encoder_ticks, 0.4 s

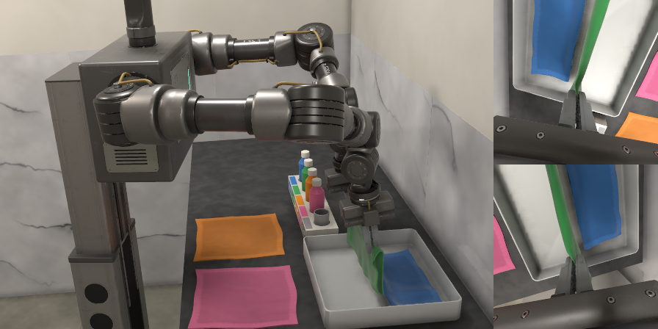R joints 95 18 -116 93 -62 -4 66, 566 -150 163, 15 3 -99, 98 15 15, 4. L joints 95 -1 -116 86 -65 -2 96, 540 23 163, 15 2 -99, -98 -15 -15, 4. Torso joints 835. Base. Camera 424 -1336 855, -10 92 -38, 99 9 -5
3134,2256,726,3112,1346,2000,2803,4,3134,2035,726,3029,1310,2030,3142,4,835,0,0,2048

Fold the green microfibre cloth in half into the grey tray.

3123,2250,722,3071,1361,1995,2771,0,3126,2020,716,2980,1316,2032,3112,0,835,0,0,2048
